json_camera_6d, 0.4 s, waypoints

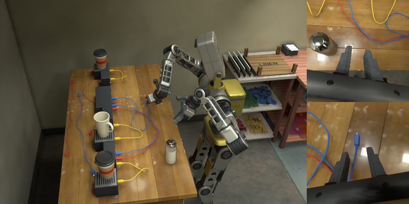R -14 -6 2040, -33 26 91, 86 -32 41, 34. L 113 90 1691, -57 64 52, 3 -61 79, 24. Base. Camera 2411, 0 -79 -61
{"right": {"position": [-0.014, -0.006, 2.040], "rotation": [-0.396, -0.910, 0.120, 0.856, -0.319, 0.407], "gripper": 0.034}, "left": {"position": [0.113, 0.090, 1.691], "rotation": [-0.818, -0.473, -0.329, 0.035, -0.610, 0.791], "gripper": 0.024}, "base": [0.000, 0.000, 0.000]}

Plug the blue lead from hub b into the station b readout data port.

{"right": {"position": [-0.039, 0.007, 2.100], "rotation": [-0.409, -0.905, 0.114, 0.846, -0.330, 0.418], "gripper": 0.034}, "left": {"position": [0.113, 0.090, 1.691], "rotation": [-0.818, -0.473, -0.329, 0.035, -0.610, 0.791], "gripper": 0.024}, "base": [0.000, 0.000, 0.000]}
